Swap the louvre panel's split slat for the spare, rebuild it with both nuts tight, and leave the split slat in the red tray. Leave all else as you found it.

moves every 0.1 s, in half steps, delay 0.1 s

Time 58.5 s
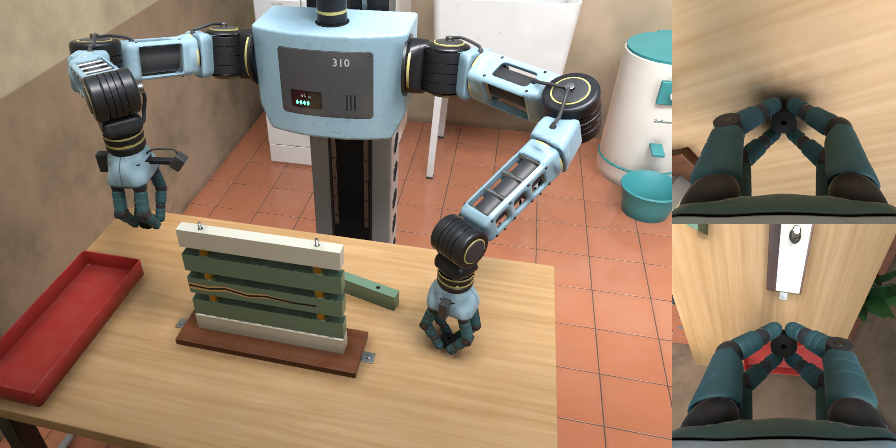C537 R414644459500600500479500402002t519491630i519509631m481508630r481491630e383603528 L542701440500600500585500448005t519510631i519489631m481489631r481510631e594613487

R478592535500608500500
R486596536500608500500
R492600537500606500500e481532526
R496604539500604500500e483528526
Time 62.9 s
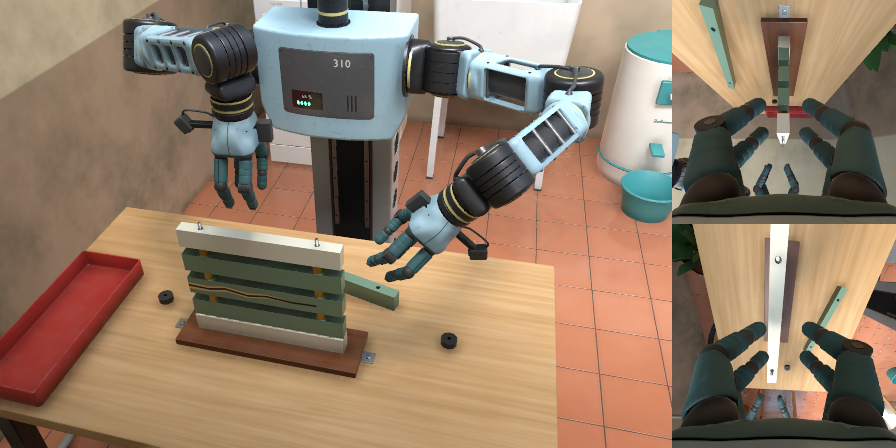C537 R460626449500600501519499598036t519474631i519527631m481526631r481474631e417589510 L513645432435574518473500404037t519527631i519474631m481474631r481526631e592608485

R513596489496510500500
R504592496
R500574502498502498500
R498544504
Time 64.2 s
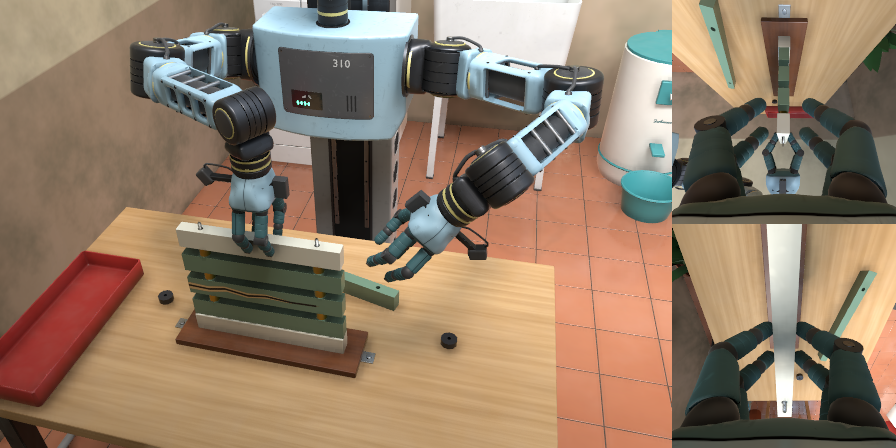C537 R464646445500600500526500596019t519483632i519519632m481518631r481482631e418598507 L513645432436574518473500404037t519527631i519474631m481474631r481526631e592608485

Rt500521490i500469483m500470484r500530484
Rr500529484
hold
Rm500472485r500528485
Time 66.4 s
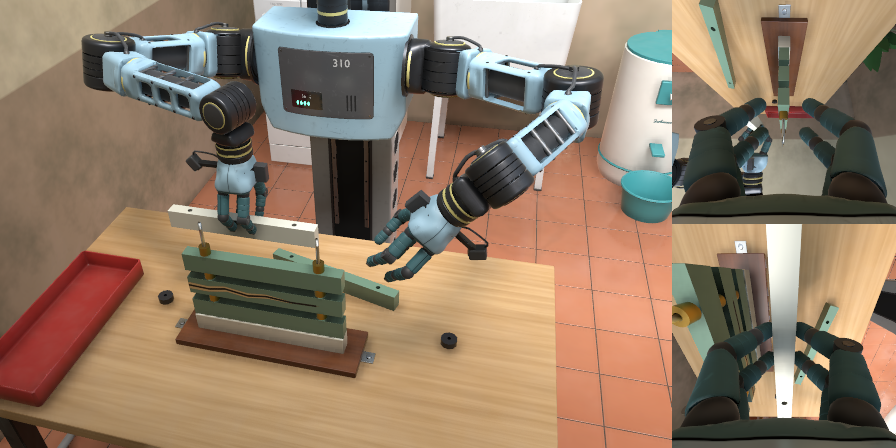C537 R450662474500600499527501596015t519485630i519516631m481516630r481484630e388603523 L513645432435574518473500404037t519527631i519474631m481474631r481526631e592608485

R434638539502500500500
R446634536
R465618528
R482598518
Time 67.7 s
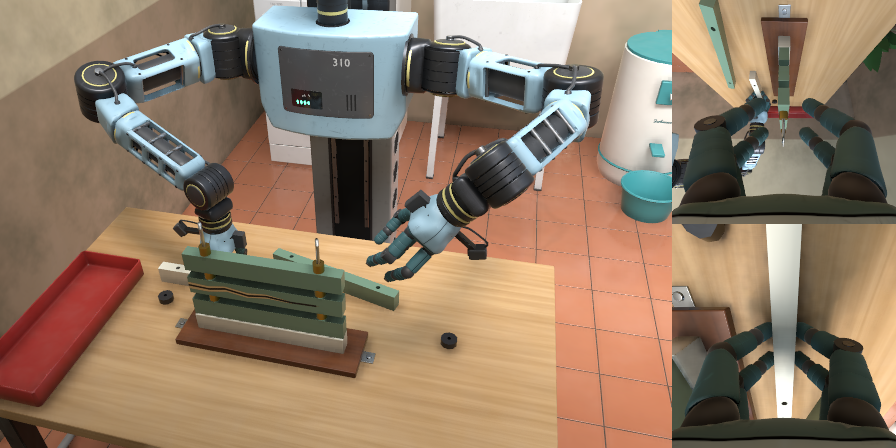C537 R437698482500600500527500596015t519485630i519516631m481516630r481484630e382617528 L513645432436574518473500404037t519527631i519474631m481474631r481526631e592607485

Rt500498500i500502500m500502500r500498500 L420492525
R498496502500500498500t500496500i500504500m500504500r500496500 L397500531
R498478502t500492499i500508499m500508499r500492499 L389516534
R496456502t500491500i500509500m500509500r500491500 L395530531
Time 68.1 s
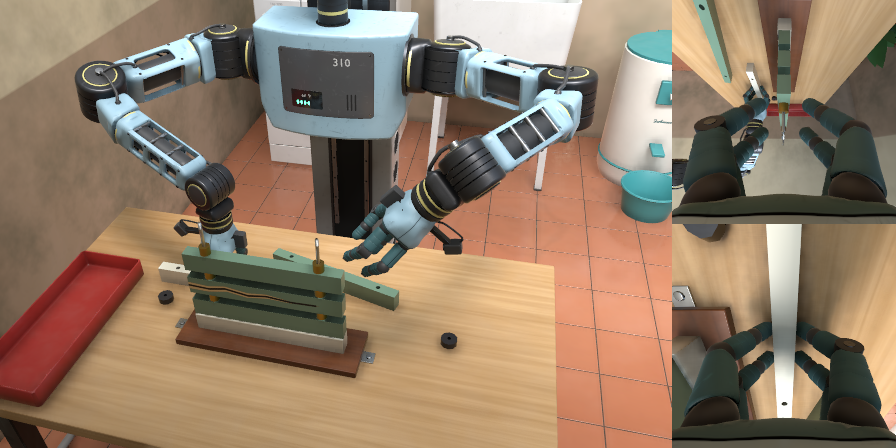C537 R437698482500600500527500596021t519482631i519519631m481519631r481482631e382617528 L502644435436574518473500404037t519527631i519474631m481474631r481526631e588607482

R490434503500500498500t500494500i500506500m500506500r500494500 L414532527
R476422499500500496500r500497501 L438528521
R446412486496500484500 L463518514
R418406471491500471500
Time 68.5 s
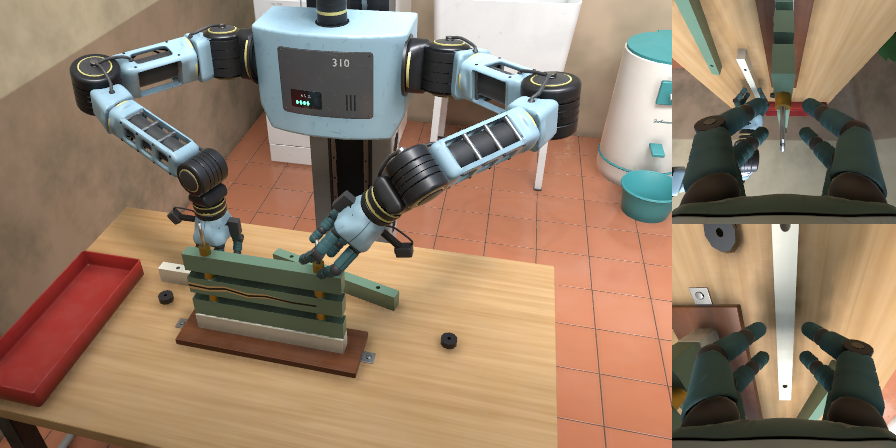C537 R435689482502600500527500596036t519474630i519526631m481526631r481474631e380613531 L486649439436575518473501404037t519527631i519474631m481474631r481526631e580607478

R404406450487500455500 L494502505
R409404435484500443500t500500501
R429400421481500438500
R459396416481500436500
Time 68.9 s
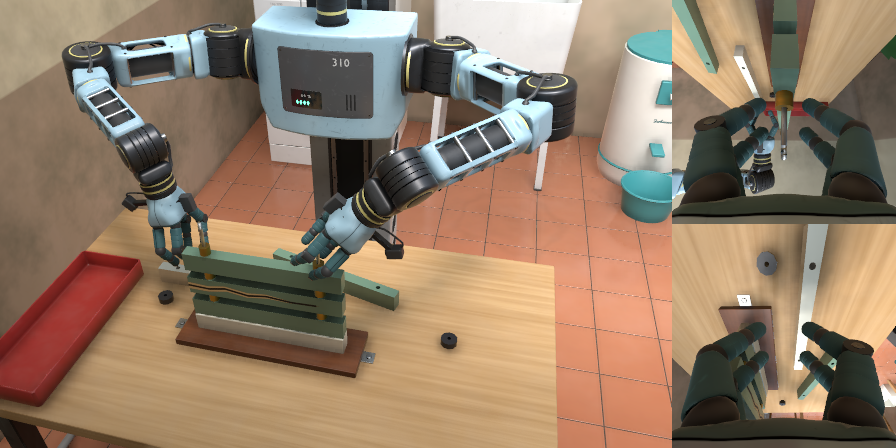C537 R422673474524597494527499596036t519474631i519526631m481526631r481474631e373612545 L483650440436574518473500404037t519527631i519474631m481474631r481526631e579608478

R497390420482500442500
R533392430484500449500
R559408447488502463500e518492460
R573434464491502475500e518488462
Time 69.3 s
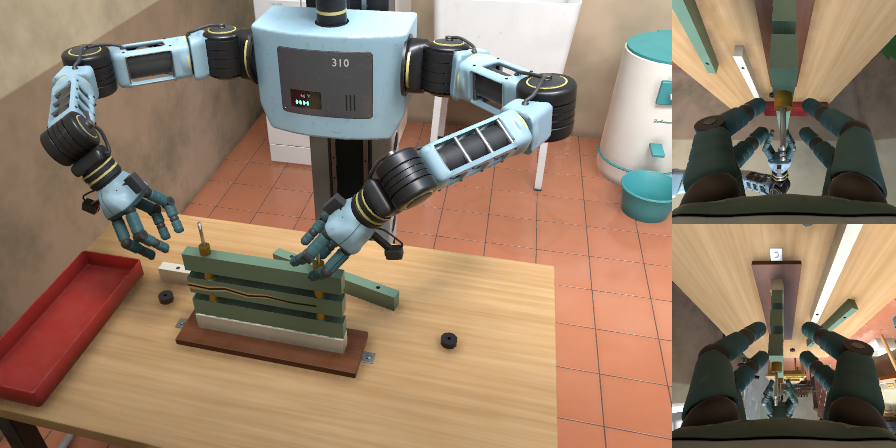C537 R420652459558580484526500597036t519474631i519526631m481526631r481474631e374612542 L483651440436574518473500404037t519527631i519474631m481474631r481526631e579608478

R578474474 Le496496498
R578506480497500494500
R573526482
R561528487
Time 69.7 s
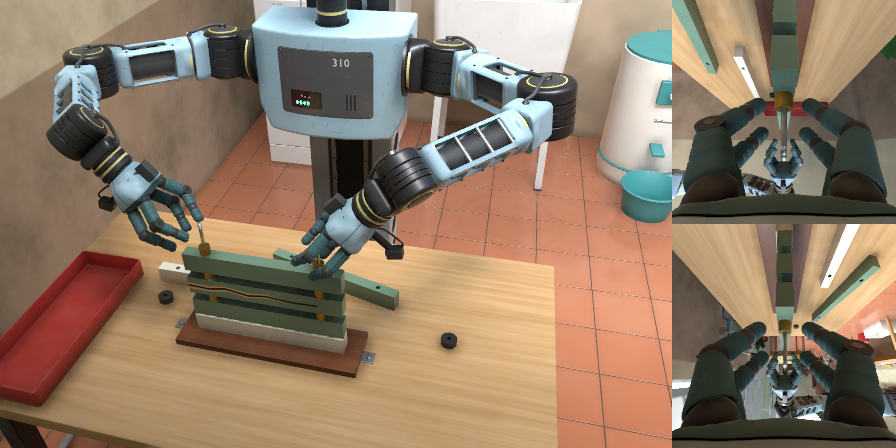C537 R433648454564575482527500596036t519474631i519526631m481526631r481474631e377611537 L483651440436574518473500404037t519527631i519474631m481474631r481526631e579607478

R539518492
hold
hold
hold
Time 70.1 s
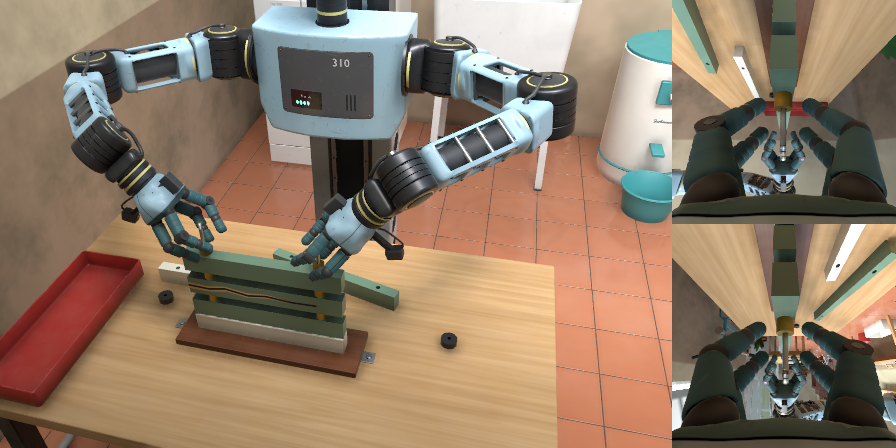C537 R439651452564574482526500596036t519474631i519526631m481526631r481474631e378612534 L483651440436574518473500404037t519527631i519474631m481474631r481526631e579607478

hold
R502502504t500513500i500488500m500489501r500512500 L502502502t500489500i500512500m500511500r500488500
R504504504
Rt500512500i500488500m500489501r500513500 Lt500488500i500512500m500511500r500488500
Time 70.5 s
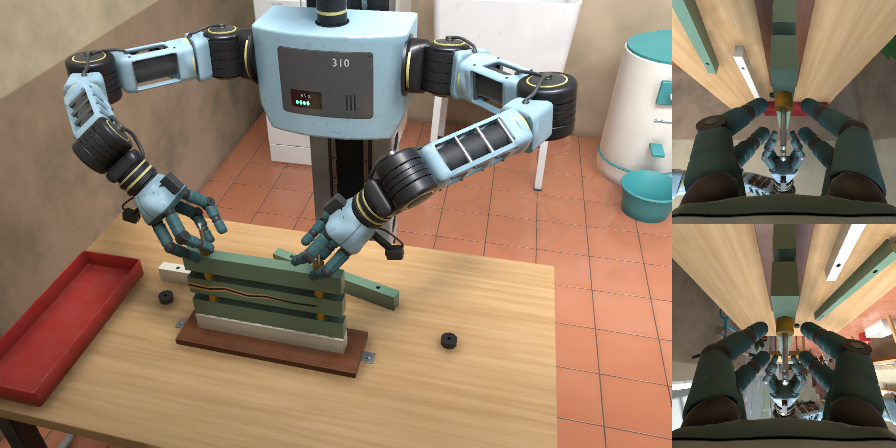C537 R440651452565574482527500596027t519479632i519522631m481523631r481478631e378612534 L484651440436574518473500404028t519522631i519478631m481478631r481522631e579607478

Ri500495500m500494500r500506500 Lt500498499i500503499m500503499r500497499
Rt500503499i500498499m500498499r500502499 Lt500495498i500508497m500507497r500493497
Rt500507497i500492497m500493497r500506497 Lt500492496i500514494m500512495r500488494
Rt500510495i500486494m500488494r500511494 Lt500490496i500516493m500514494r500486494
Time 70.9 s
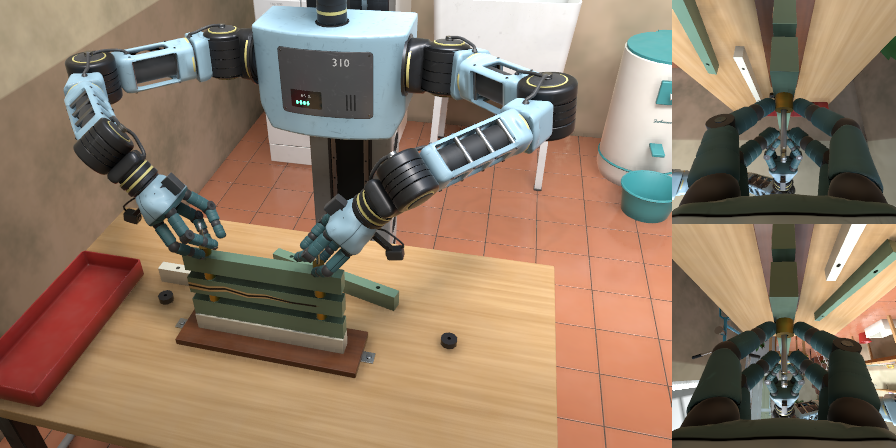C537 R440651452564574482527500596015t519485632i519517632m481515631r481487631e378612534 L484651440436574518473500404015t519516630i519484631m481486629r481513630e579607478

Rt500512495i500483493m500486494r500514494 Li500515494m500510496
Ri500483493 Lm500506498r500494498
Ri500483493 Lt500491497
Rt500508497i500488495m500498499r500502499 Lt500494499i500510497m500501501r500500501
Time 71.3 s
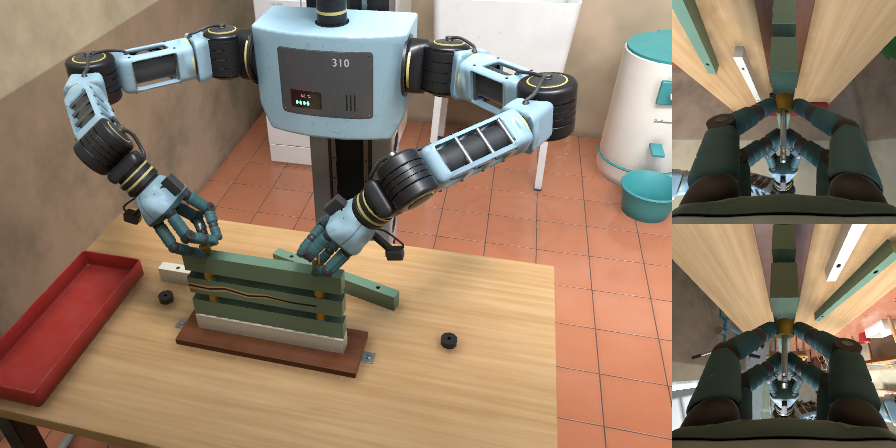C537 R440651452564574482527500596013t519487631i519516631m481507628r481494627e378612534 L484651440436574518473500404013t519515630i519485630m481493627r481506627e580607478

Rt500505498i500492497m500502501r500498501 L502500504t500497500i500505499m500497502r500503502
R504498504i500492498
Li500506498
Lt500495499i500508498m500501500r500499500
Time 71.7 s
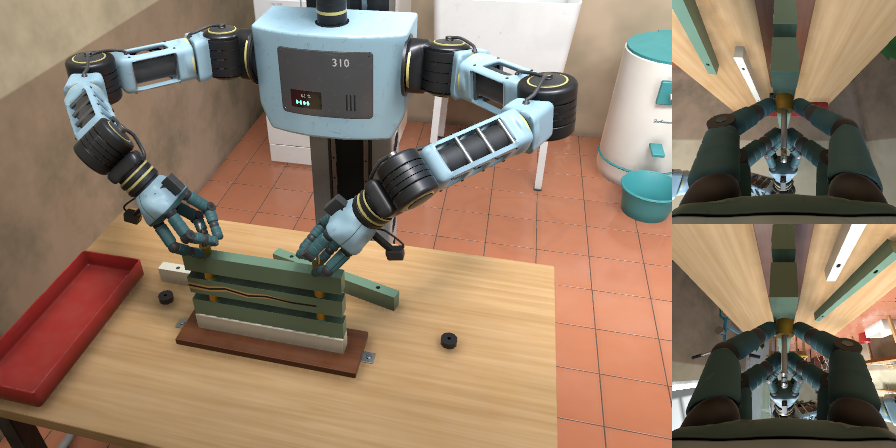C537 R440651452564574482527500596014t519486631i519516631m481508628r481493628e378612534 L484651440436574518473500404015t519516631i519485631m481491629r481508629e580607478

Rt499508498i500490497m500498500r500501500
Rt499509497i500489496m500496499r500503499
Rt499510497i500487495m500495498r500505498
R504486502t500511496i500485494m500493497r500507497 L502488502
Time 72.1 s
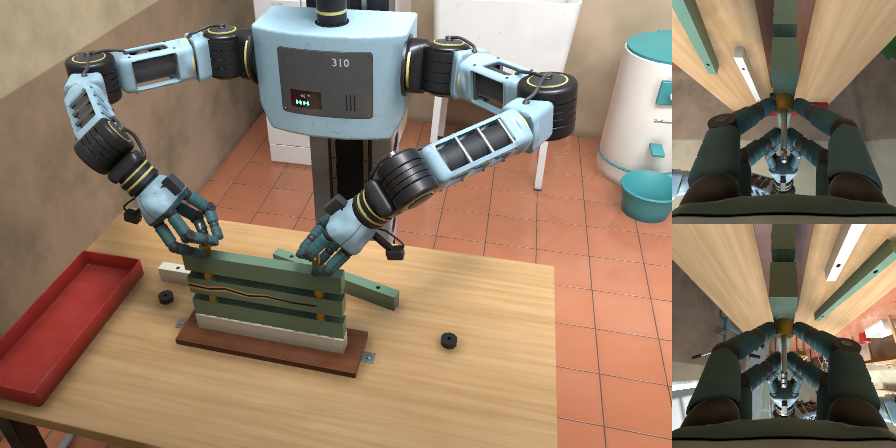C537 R440651452564574482527500596013t519486631i519516631m481507628r481493628e378612534 L484651440436574518473500404014t519515631i519485631m481492629r481507629e580607478

R504464502t500512495i500483493m500492496r500508496 L502470502
R504436502 L502442502
R504408504 L502418504
R505398506 L504406504
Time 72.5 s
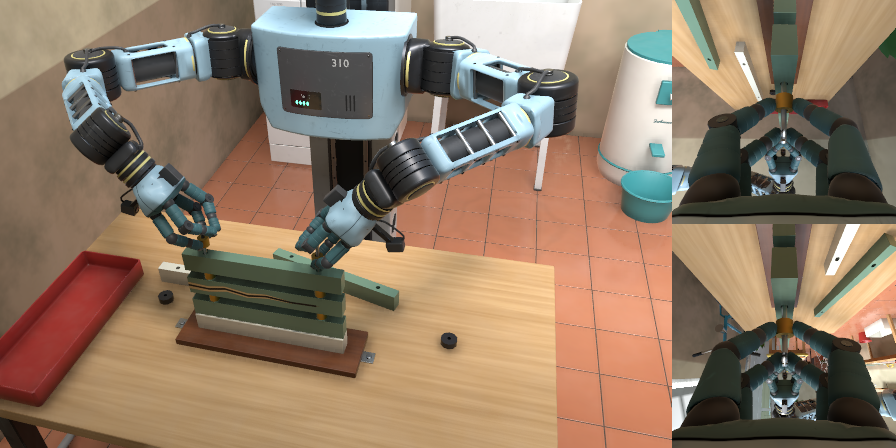C537 R440645452564574482527500596012t519487631i519515631m481506628r481494628e378610534 L484645440436574518473500404014t519515631i519485631m481492629r481507629e580606478

R503400510 L504406504
R503430528 L514428502
R500472554 L533464505
R495520585t500494503i500506503m500506503r500494503 L557510506
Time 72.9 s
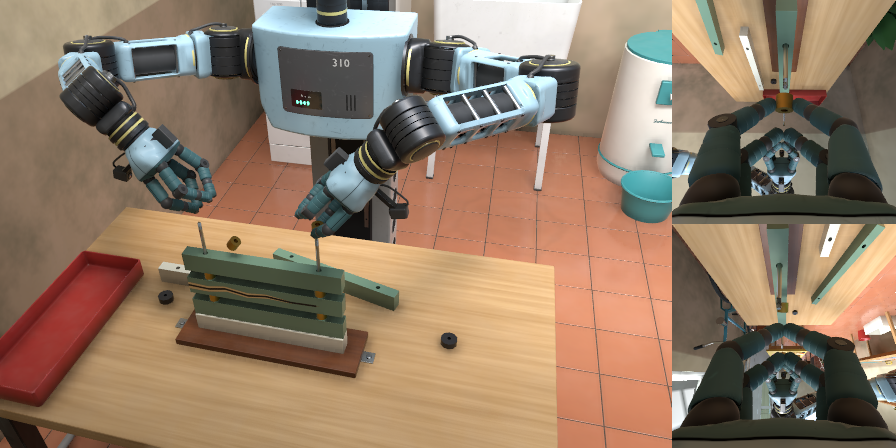C537 R440630455564574482527500596000t519494628i519506628m481506628r481494628e379605534 L485631440436574518473500404014t519515631i519485631m481492629r481507629e579601479

R492560612 L581550507
R492590628r500494503 L593584508e566536535
R492610630502500500500i500503502 L595610508t500494498i500509497e565540539
R491622626 L587628509t500493498i500510496m500502499r500498499
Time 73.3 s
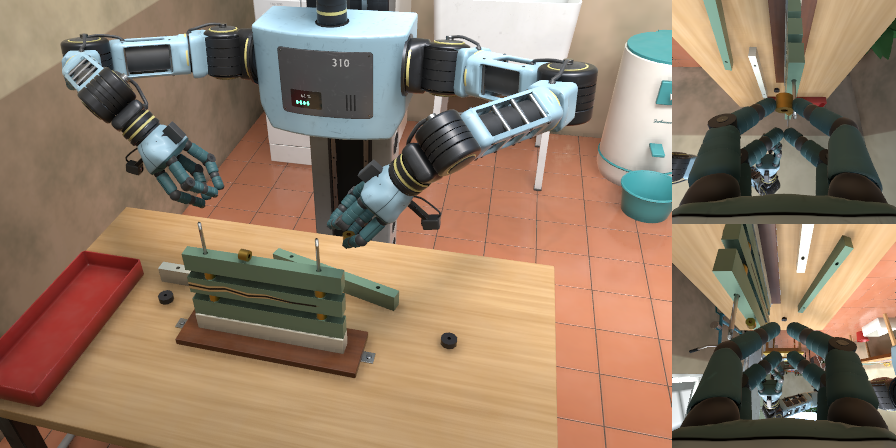C537 R439641473564574481527501596006t519489631i519511630m481511631r481489631e371609549 L499640441435574518473500404014t519515631i519485631m481492629r481507629e588604483

R491630618 L577640508t500492497i500512495m500504498r500496498
R490636612 L569644507t500491496i500514494m500505497r500495497
R489642606 L561648508t500490496i500515494m500506497r500494497
R491644600 L555648506t500490496i500517493m500507497r500493497
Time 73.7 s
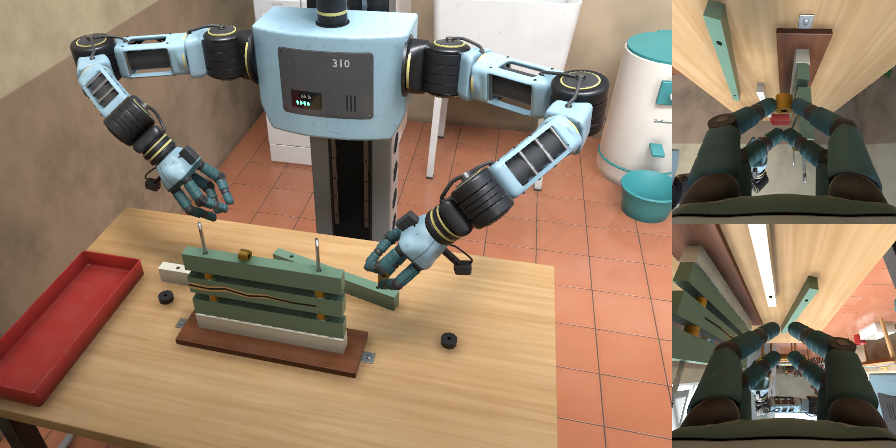C537 R437663492564574481528501596008t519488631i519512631m481512631r481488631e367616569 L512664442435574518473500404005t519511629i519490629m481493628r481506628e597612489

R492644591 L549648507t500495498m500508496r500492496
R494634573 L539636506t500495499m500509497r500491497
R495618551 L527616505t500504502i500496502m500497502r500504502e487528489
R495594529 L514586502t500500501i500502500m500503500r500498500e485522488
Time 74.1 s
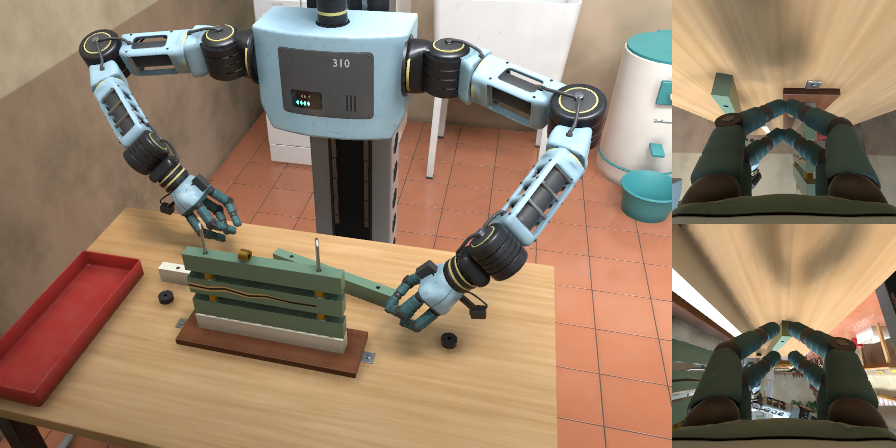C537 R436688507565574481527500596008t519488631i519512631m481512631r481488631e368619581 L520689443435574519473500404000t519507628i519495627m481494628r481506628e598620490

R498566514 L506558501t500504503i500493504m500495503r500506503
R499538506 L502534502t500503502i500494503
R500516504 L502514502m500495502
Lt500501500
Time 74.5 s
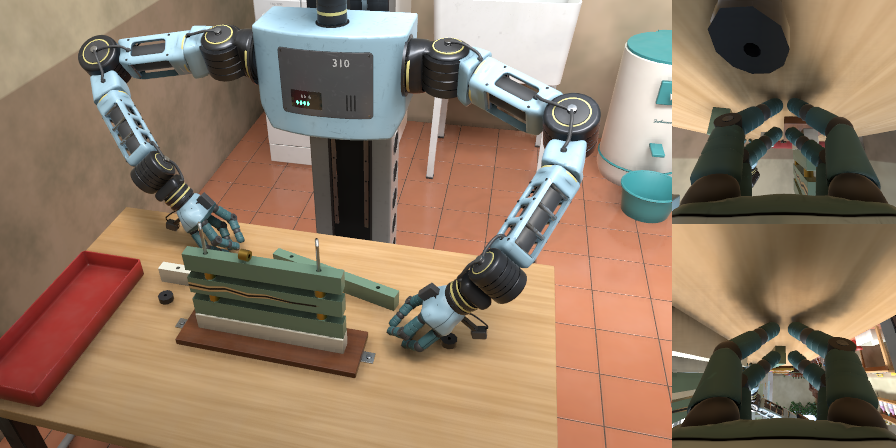C537 R435699509565574482527500596007t519488631i519512631m481512631r481488631e368622579 L521699443435574518473500404005t518511631i519490631m481489631r481511631e596624489

hold
R500500500i500501500 L500500500t500501500i500497501
hold
Li500496501
hold
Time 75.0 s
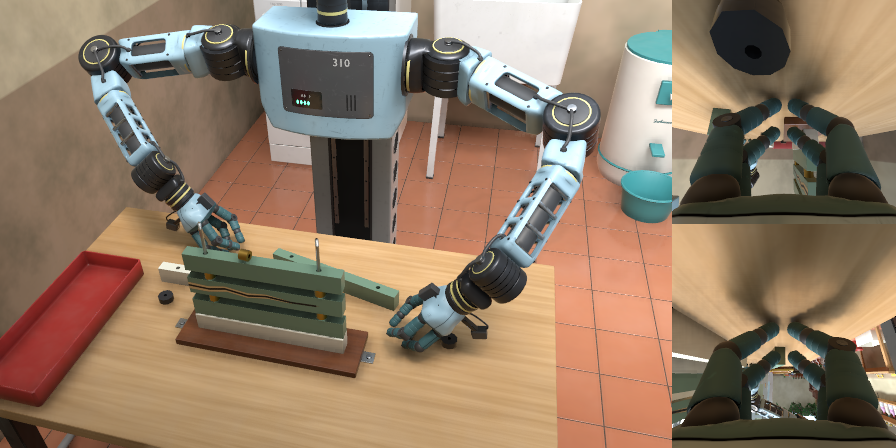C537 R435699509564574482527500596007t518488631i519511631m481512631r481488631e368622579 L521699443435574518473500404006t518512631i519489631m481488631r481512631e596624489

Lt501501501
Rt500496500i500505500m500504500r500496500 Lt501505501i500493501m500497500r500504500
Rt501484500i500517500m500514500r500486500 L500500502500500502500t501518500i500480501m500486500r500514500
R500498500500500502500t501482500i500520500m500513500 L500500502t501520500i500478500r500514500
Rt501483499i500519500 Lt501519499i500479499
R500496500500500500500t500488499i500513499 L500498502t500512499i500485499
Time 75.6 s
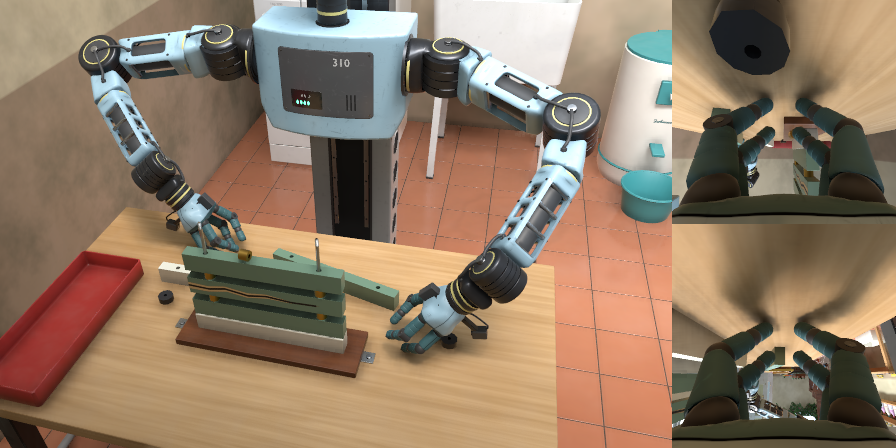C537 R435699510564575482527500596028t519478631i519522631m481521631r481479631e368622579 L521699443435574518473500404030t519523631i519478631m481479632r481521631e596624489

R500482500500500498500i500501500 L500482502
R500462502t500502501i500495501 L500462502500500498500t500501500i500501500m500503499r500497499
R502438498t500507501i500493501 L499428506497500492500t500491500i500514499m500510497r500490497
R505420491500500502500 L498400514494500483500t500498501i500502501m500499500r500501500
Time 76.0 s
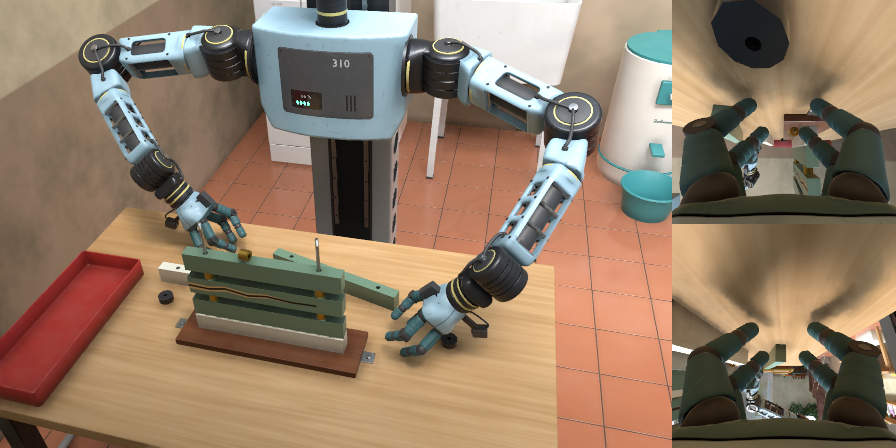C537 R435696509564574482527500596048t519467630i519531631m481525631r481474631e368621580 L521696443435574518473500404054t519534630i519464630m481474631r481526631e597623490

R513406468503502508500 L496378523490502465500t500496501i500504501
R526396443503504514500 L495370529486502449500i500501501m500497501r500503501
R542394419507506523500t500501500 L495372531484500441500t500494499i500509498m500506498r500494498
R556396405510508533500 L495380531484498445500t500499500i500501500m500500499r500501500e481434488
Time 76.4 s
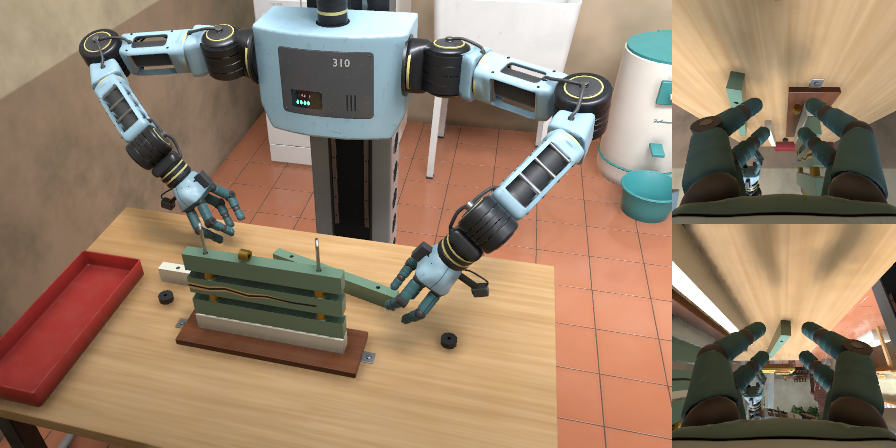C537 R438679503560578482528500596036t519474631i519526631m481525631r481474631e367619574 L521675446453587513473500404042t519529631i519471631m481475631r481524631e600612492

R568402398512510541500e524466310 L497400526490498459500t500498500i500502500m500498500e485454490
R573408396515512547500 L500422520495500474500m500495501r500505501e485460492
R573412394517514550500 L501452514
R571416390517514550500
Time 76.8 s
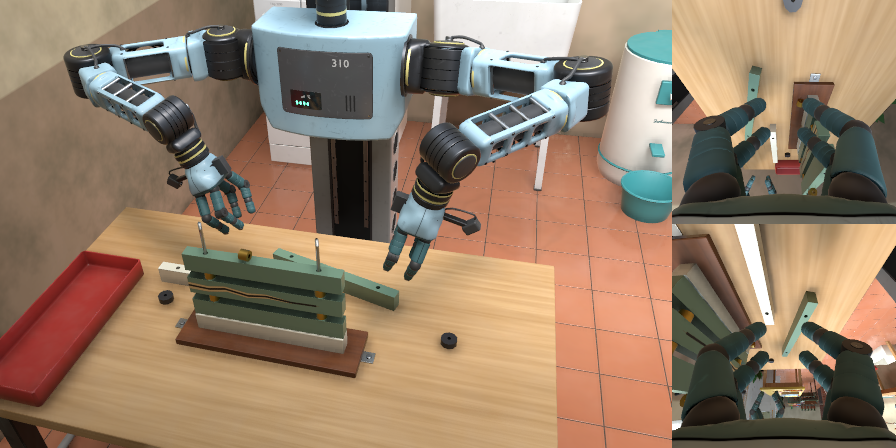C537 R447665487542590486532499595035t519474631i519526631m481525631r481474631e371615550 L520660450473596507474499404037t519527631i519474631m481476630r481525631e598606491

R562420383517514546500
R553426376515512543500
R539434375514510535500
R525444379509508527500
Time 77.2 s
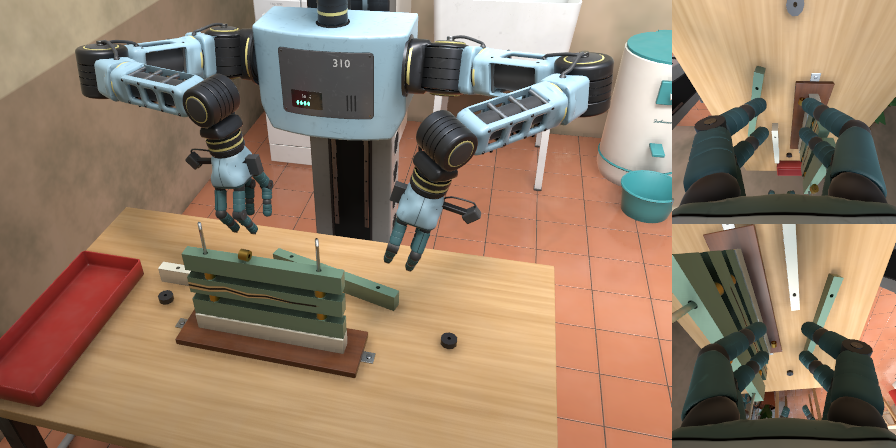C537 R458649464511599496541499591035t519474631i519526631m481525631r481474631e398600516 L521658451475596507473500404036t519526631i519474631m481474631r481526631e597604491

R511458398506504517500
R502470423
R495484456
R494494481498500500500
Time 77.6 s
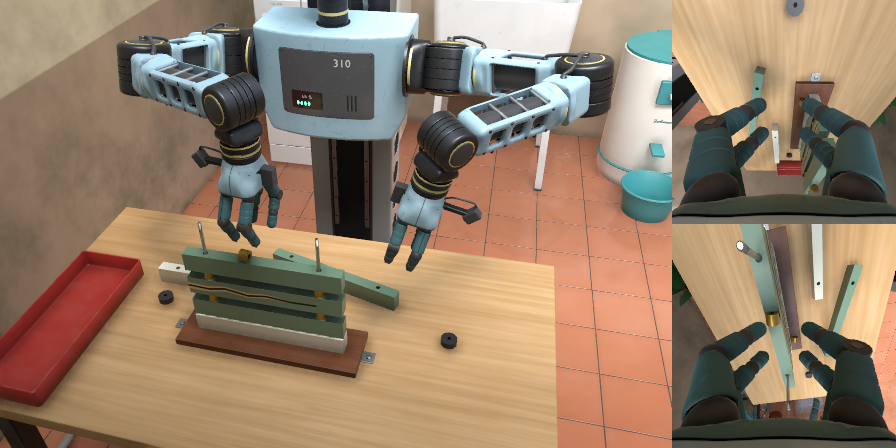C537 R460642447500600501543499590035t519474631i519526631m481525631r481474631e415597508 L521658451475596507473500404036t519526631i519474631m481474631r481526631e597604491

hold
hold
hold
hold
hold
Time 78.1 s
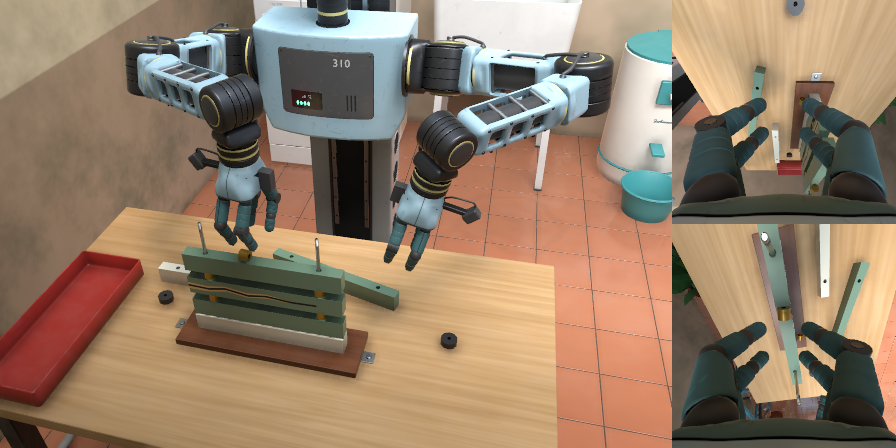C537 R460641446500600500543500590035t519474631i519526631m481525631r481474631e416597508 L521658451475596507473500404036t519526631i519474631m481474631r481526631e597604491

R496500502 L496498502
R494500501
L496498502
hold
hold
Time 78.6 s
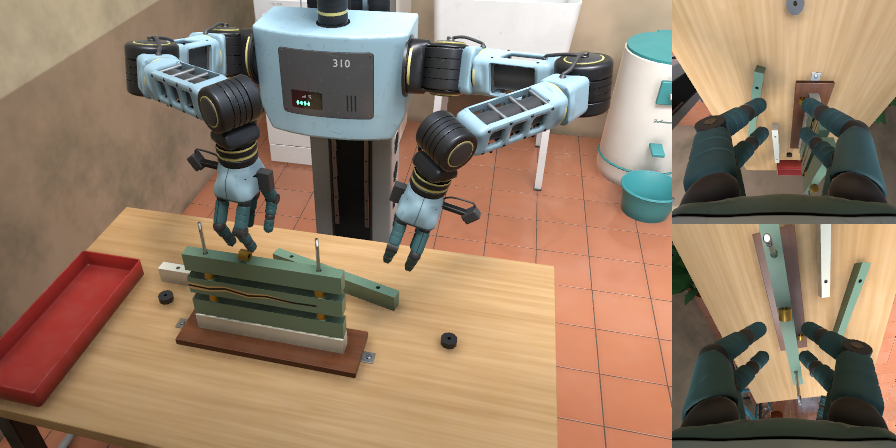C537 R459642445500600500543500590035t519474631i519526631m481525631r481474631e416597508 L520658451475596507473500404036t519526631i519474631m481474631r481526631e597604491

R498514504 L486512503498494500500t500498500i500502500m500502500r500498500
R499528506500496500500 L474526505498486500500i500504499m500504499r500496499
R501548506500494500500 L460540506500464500500t500494499i500510498m500509498r500491498
R501556506498492500500 L453548509500442498500t500498500i500503500m500502500r500498500
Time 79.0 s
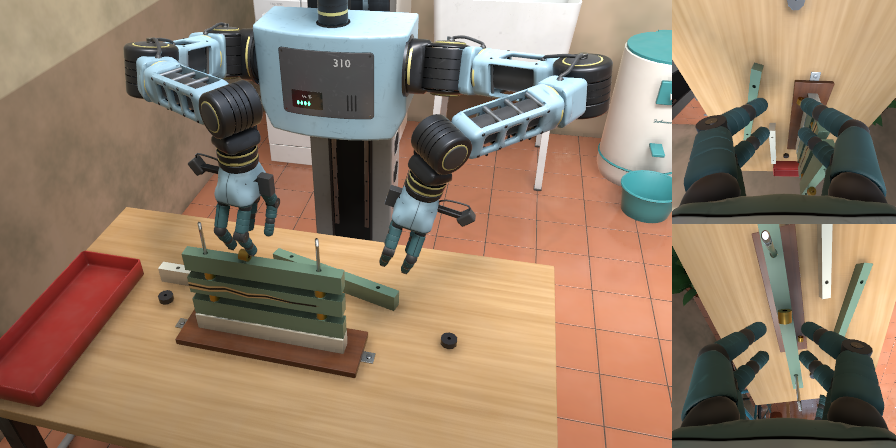C537 R459644446500600500542500591035t519474631i519526631m481525631r481474631e415598508 L518660451474596506478500402032t519524631i519476631m481476630r481524631e596604490

R501554506 L449554510500418498500t500494499i500508499m500507499r500492499
R501540506498496500500 L447554510498402500500t500501500i500497501m500497501r500503501
L449552510498394500500m500497501e459490470
R500508504500498500500 L449552512500390500500t500503501i500495501
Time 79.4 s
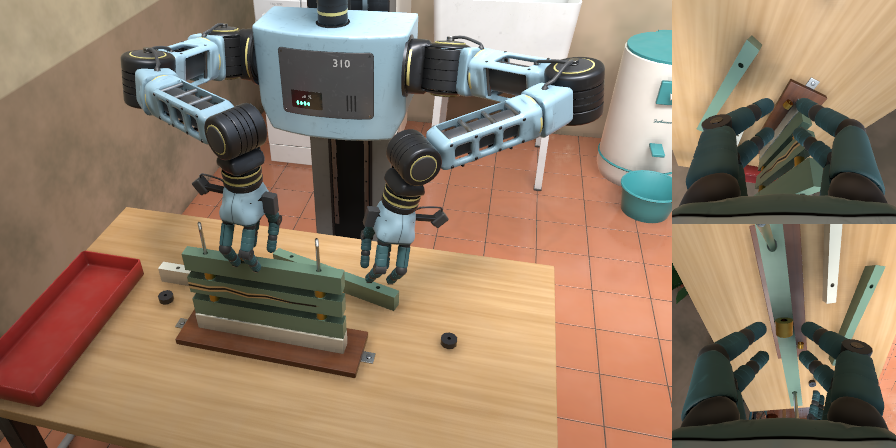C537 R459654446500600499539501592035t519474631i519526631m481525631r481474631e413602507 L508671451477597491534499406025t519522630i519480630m481479630r481521630e591605485

L449554510500392500500
R498500502 L447558508500396500500
L448560506500414500500
L452560503500436502500
